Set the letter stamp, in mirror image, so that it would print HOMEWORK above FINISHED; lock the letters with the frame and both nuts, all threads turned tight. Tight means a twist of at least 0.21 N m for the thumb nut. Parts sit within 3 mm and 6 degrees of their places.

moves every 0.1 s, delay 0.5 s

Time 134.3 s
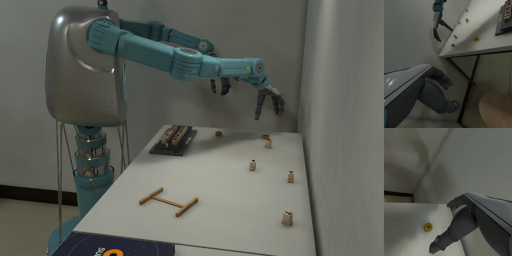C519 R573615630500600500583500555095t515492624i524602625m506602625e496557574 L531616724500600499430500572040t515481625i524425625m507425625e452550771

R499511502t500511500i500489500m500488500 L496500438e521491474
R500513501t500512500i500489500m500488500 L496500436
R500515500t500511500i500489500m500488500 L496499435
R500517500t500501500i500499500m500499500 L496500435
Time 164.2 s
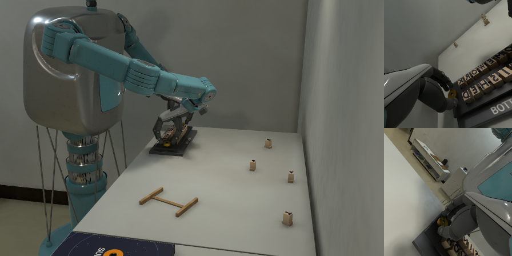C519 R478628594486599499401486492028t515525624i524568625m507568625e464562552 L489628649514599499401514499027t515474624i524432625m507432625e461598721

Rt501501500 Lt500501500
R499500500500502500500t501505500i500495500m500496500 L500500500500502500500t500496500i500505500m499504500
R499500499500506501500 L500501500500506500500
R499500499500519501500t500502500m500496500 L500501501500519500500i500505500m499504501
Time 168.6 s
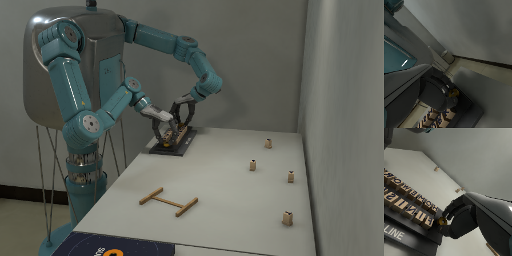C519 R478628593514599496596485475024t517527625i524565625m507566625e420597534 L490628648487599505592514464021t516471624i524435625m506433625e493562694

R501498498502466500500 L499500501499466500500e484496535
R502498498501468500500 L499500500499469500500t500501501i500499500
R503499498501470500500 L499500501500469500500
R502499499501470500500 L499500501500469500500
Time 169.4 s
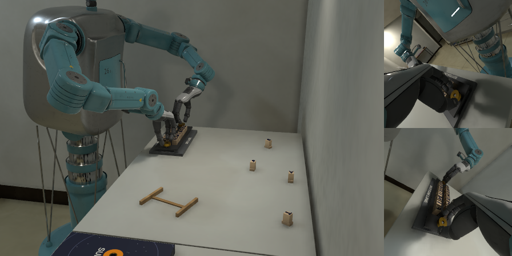C519 R477627593507599512547486587028t515525625i524568625m507568625e423562510 L490626648492599488556515582027t515474624i524432625m506431625e482562734

R501500501500471500500 L498500499499471501500e478525512
R501500500500469500500 L499500500500469500500e474535509
R502499500500465500500 L500500500500464499500
R501500501500463500500 L501500500500461499500
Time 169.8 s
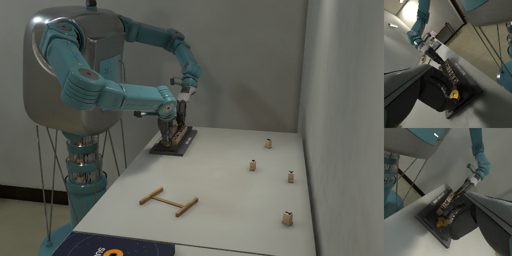C519 R478627593500599515505485599028t515525625i524568625m507568625e431563514 L490627649499599486513514598028t515475625i524432625m506431625e476559743

R501500501499458500500e535497537 L502499499500456499500
R501501501499450500500e538492544 L501500498500449499500
R501503502499445500500 L500502498500443499500
R501506502499444500500e530494550 L500505498500442499500
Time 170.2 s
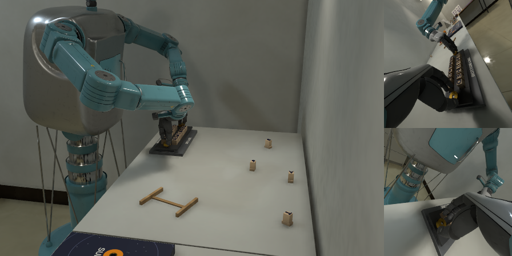C519 R478626593494599514462484591028t515525625i524568625m507568625e441565522 L488627649504599486471515595028t515475625i524431625m506431625e467567748

R500507501500450500500e521494542 L499507498501448499500
R500507501500459500500e513496532 L498507498501457499500e483532442
R500505501499473499500 L499505498501472499500e482521459
R500503500499488499500 L499503498501488500500e489511480
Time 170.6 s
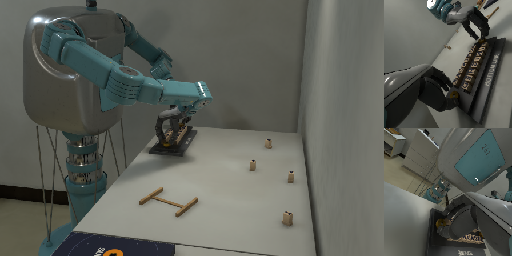C519 R478626593487599509415484551028t515525625i524568625m507568625e456564537 L489627648512599491420515558028t515475625i524431625m506431625e460585741

L500501499
hold
R500500500500500500500t500502500 Lt500498500
R500500501500502500500t500506500i500496500m500495500 L500500500501503500500t500494500i500504500m500505500
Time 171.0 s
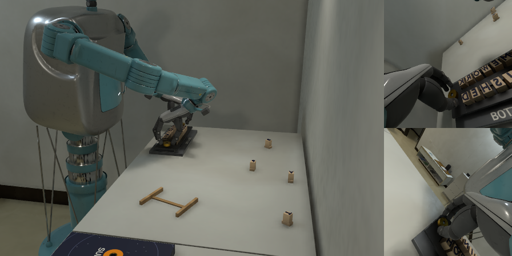C519 R478629594484599498403484482028t515525625i524568625m507568625e465563555 L489629648516599501402516487028t515475625i524431625m506431625e454605715

R500500501500506500500 L500501500501506500500
R500500500500519500500t500501500i500496500 L500501500500518500500i500504500
R500500499500535500500t500505498i499500499m499499499 L501501501500535500500t500495499i500501500m500501500
R500500498500546500500t501512497i499497499m499496498e483505464 L501501502500547500500t501488496i499503499m500504498e514465562
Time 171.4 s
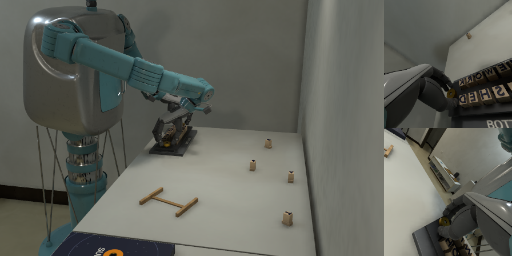C519 R478630593485599495405484471028t515525625i524568625m507568625e466562557 L489629648516599503404516477028t515475625i524431625m506431625e451607710

R500501498500552500500t502517495i499495498m499493497 L501501502500553500500t501482494i499505498m500507497
R499500498501555500500t502518495i499493499m500492497e469504450 L502501502500556501500t500484495m500506497
R499500498501556500500t502518494i499493498m500491496 L502501502500556501500
R499500498501550501500t502518494i499493498 L502500502499550500500t499484495m500506498
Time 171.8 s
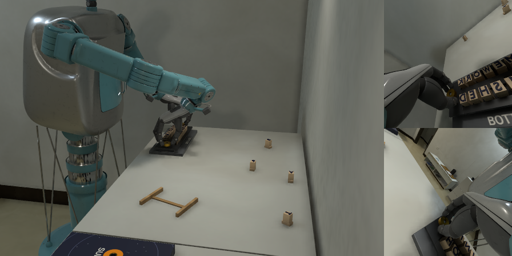C519 R478630594485599497403484484023t515528625i524565625m507565626e465563555 L489630648516599502402516489022t515472625i524435625m506435626e452606715

R499500499501540501500t502517495 L503500501498540500500t499483495i500505499m500507498
R499500499501534500500e471496473 L503500500499534501500t499482494
R499499499500532499500t502516495 L503500500499532500500m499508497
R499500499500530500500m500491497 L504500499499531500500t499483495
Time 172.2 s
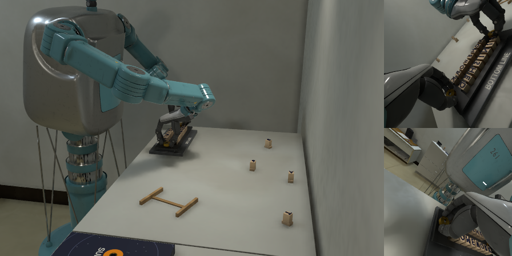C519 R478630593487599508417485554020t515530624i524564625m506565625e455565537 L489630648513599492421515559019t517470624i523437624m506435625e458588740

R499500499500529500500t502515495 L504500499500529500500
R499500499500529500500 L504500499500529500500t498484495m500507497
R499500499500529500500 L504500498499530500500
R499501499500529500500 L504500497499530500500t497486496i499504499m500506498e511512480
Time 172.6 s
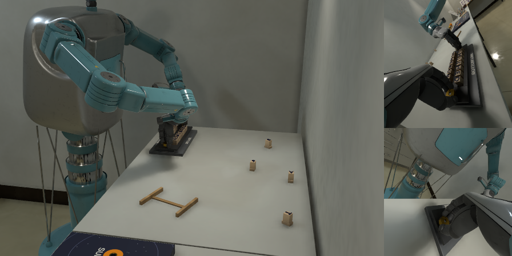C519 R478630593494599515465484592020t515530624i524564625m506565625e441566522 L488630649505599486470515594019t517470624i524437625m507435625e466570748

R499500500500529500500t503514496e482500492 L503499497499530500500
R498500501500529500500e477515496 L503499497499530500500
R498501501500530500500e471529500 L503499496500532500500
R498501501500534500500 L503499496500534500500
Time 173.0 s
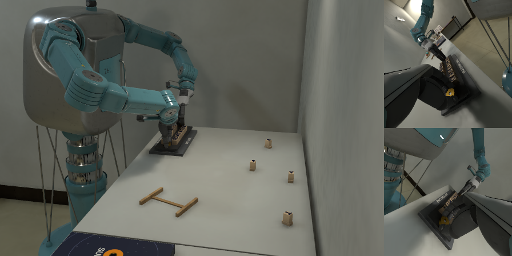C519 R478630593501599515508485598020t515531624i524565625m507566625e431563514 L489630649498599485513515598019t517470624i524436625m506435625e474563743

R499501500499537500500 L502499496499536500500
R499501501499542499500 L502499495499542499500t496486496
R500501501499549499500 L501500494500549499500e520496441
R500500501500555499500i499494499e494561550 L501500494500554500500e518490436
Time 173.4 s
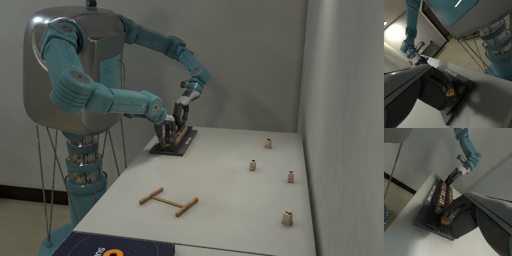C519 R478630593507599514549485586020t515530624i524564625m507566625e423565511 L489630649491599486553516583019t517470624i524436625m506435625e479566735

R501500501500557499500 L500499494500557500500e512490437
R500500501500553500500 L499499494500552500500t495488496e505493446
R500500500499544500500m499492497 L499499495500543500500e501495459
R500500500499530500500 L499499495500530500500e500496473
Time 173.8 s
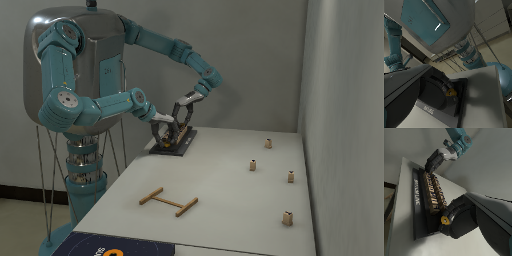C519 R477630594513599507586485549020t515530624i524564625m507566625e413580515 L490630649486599492588516544019t517470624i524436625m506435625e486568719

R500500500499515501500t501513496i499495498m499493497 L499499496500515500500
Lm500507497
Rt501512497m500494498 L498499497
Rt501513497
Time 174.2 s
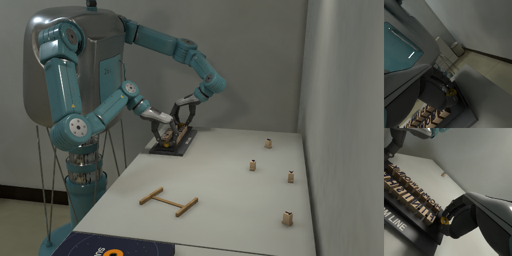C519 R478630594515599497595484474020t516530624i524564625m507565625e413602538 L490630649485599505594516469019t517470624i524436625m506435625e492565695

Rt501515496m500493498
R499499499500498500500t501508498i499497499m500496498 L498499497500498501500t498494498i499503499m500504498
R499498499500494500500t500500499i500499500m500500499 L498497497500495501500t500499500i500500501m500500501
R500496499500483499500t500499500i500501500m500501500 L499494498500484500500t500501500i500499500m500499500e503494511
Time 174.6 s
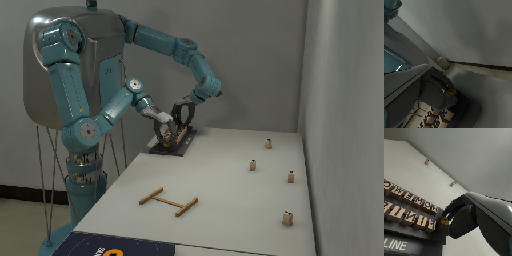C519 R478630594513599492585485449020t516529624i524564625m506564625e415608549 L490630649487599509582516445019t516469624i524436625m506434625e492563689

R500492498500467499500t499498500i500501500m500502500 L499491499500467500500t500501500i500498500m500498500e504490526
R499491498500455500500t499498500i500503500m500503500 L500491500500454500500t500502499i500498499m500497499e501495542
R500494498500447500500i500501500m500502500 L500495501499448500500t500501500m500499500e495504554
R499498499500445500500i500501500 L500498503499447501500t500503500
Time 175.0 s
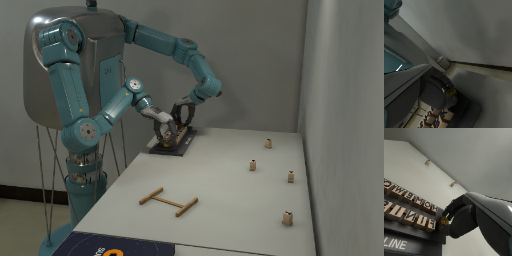C519 R478630594513599492586485451020t516529624i524565625m506565625e415607549 L490630649486599509583516447020t515470624i524436625m506434625e492564689

R499500499501447501500i500501500m500501500 L500499503500448501500
R499500499501451501500 L499500502500451501500
R501498498502457500500 L499500501499458500500t499501500e481498547
R502498498502463500500i500501500 L499500501499463500500i500499500
